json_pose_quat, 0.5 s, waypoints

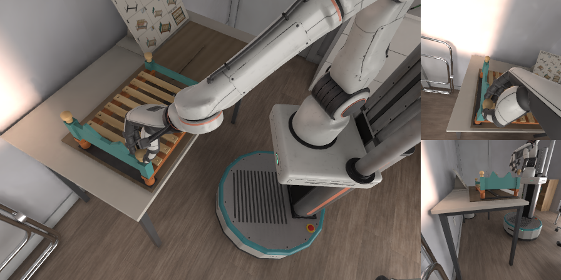R 615 161 1003, 19 21 -96, 69 -72 -2, 25, tips 21 41 177, 35 87 179, 9 88 178, -14 58 87, -31 57 78. Base. Camera 460 499 1617, -5 -54 -84, -100 -2 8
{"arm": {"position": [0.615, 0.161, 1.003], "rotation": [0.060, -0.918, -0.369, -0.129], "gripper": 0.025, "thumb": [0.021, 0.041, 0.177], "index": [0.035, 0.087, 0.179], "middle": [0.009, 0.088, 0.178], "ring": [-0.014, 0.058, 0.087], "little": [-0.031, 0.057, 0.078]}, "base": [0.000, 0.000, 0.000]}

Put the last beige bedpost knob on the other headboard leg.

{"arm": {"position": [0.615, 0.160, 0.998], "rotation": [0.059, -0.919, -0.368, -0.125], "gripper": 0.010, "thumb": [0.022, 0.046, 0.175], "index": [0.034, 0.082, 0.178], "middle": [0.009, 0.087, 0.178], "little": [-0.030, 0.057, 0.078]}}
